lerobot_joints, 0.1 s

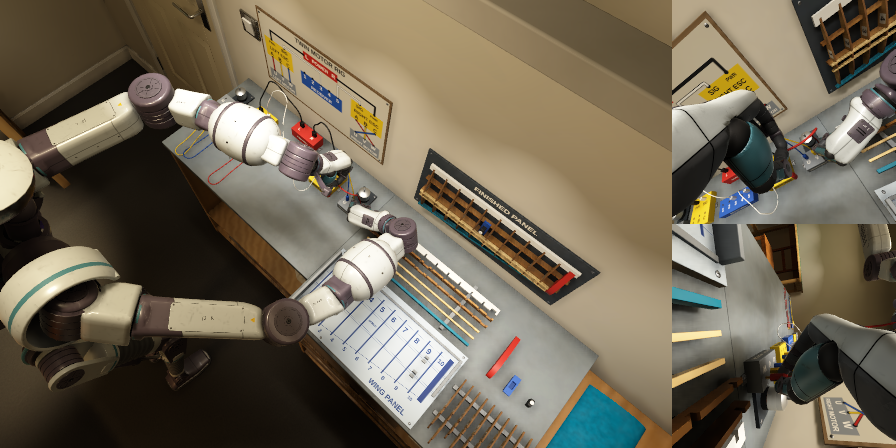R joints 83 45 -60 48 136 -82 -150, 853 -369 51, 54 53 -66, -57 80 18, 0, tips 21 46 153, 24 71 155, 8 56 80. L joints 115 -7 -90 70 55 -83 79, 784 -321 233, -1 0 -100, -100 -1 1, 0, tips 24 -50 134, 28 -66 136, 8 -56 78. Torso joints 470. Base. Camera 286 -821 1421, 30 31 -90, 70 -71 -1
{"right_j1.pos": 83.1, "right_j2.pos": 45.3, "right_j3.pos": -60.0, "right_j4.pos": 48.1, "right_j5.pos": 135.7, "right_j6.pos": -82.5, "right_j7.pos": -150.5, "right_grip.pos": 0, "right_thumb_x.pos": 20.8, "right_thumb_y.pos": 46.0, "right_thumb_z.pos": 152.9, "right_index_x.pos": 24.2, "right_index_y.pos": 70.6, "right_index_z.pos": 155.4, "right_middle_x.pos": 8.5, "right_middle_y.pos": 55.5, "right_middle_z.pos": 79.8, "left_j1.pos": 115.1, "left_j2.pos": -6.8, "left_j3.pos": -89.6, "left_j4.pos": 70.0, "left_j5.pos": 54.9, "left_j6.pos": -83.2, "left_j7.pos": 79.2, "left_grip.pos": 0, "left_thumb_x.pos": 24.1, "left_thumb_y.pos": -49.9, "left_thumb_z.pos": 134.3, "left_index_x.pos": 27.7, "left_index_y.pos": -65.6, "left_index_z.pos": 135.6, "left_middle_x.pos": 8.5, "left_middle_y.pos": -56.2, "left_middle_z.pos": 78.3, "t1.pos": 470.2, "forward.pos": 0.0, "left.pos": 0.0, "turn_left.pos": 0.0}

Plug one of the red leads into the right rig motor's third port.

{"right_j1.pos": 83.1, "right_j2.pos": 44.5, "right_j3.pos": -60.0, "right_j4.pos": 46.3, "right_j5.pos": 135.3, "right_j6.pos": -83.0, "right_j7.pos": -151.4, "right_grip.pos": 0, "right_thumb_x.pos": 28.5, "right_thumb_y.pos": 85.7, "right_thumb_z.pos": 134.0, "right_index_x.pos": 33.0, "right_index_y.pos": 29.6, "right_index_z.pos": 133.5, "right_middle_x.pos": 8.5, "right_middle_y.pos": 55.4, "right_middle_z.pos": 79.2, "left_j1.pos": 115.0, "left_j2.pos": -7.0, "left_j3.pos": -89.6, "left_j4.pos": 69.6, "left_j5.pos": 54.9, "left_j6.pos": -83.1, "left_j7.pos": 79.1, "left_grip.pos": 0, "left_thumb_x.pos": 26.2, "left_thumb_y.pos": -64.5, "left_thumb_z.pos": 125.9, "left_index_x.pos": 30.2, "left_index_y.pos": -52.3, "left_index_z.pos": 127.8, "left_middle_x.pos": 8.5, "left_middle_y.pos": -55.5, "left_middle_z.pos": 78.6, "t1.pos": 470.0, "forward.pos": 0.0, "left.pos": -0.1, "turn_left.pos": 0.0}
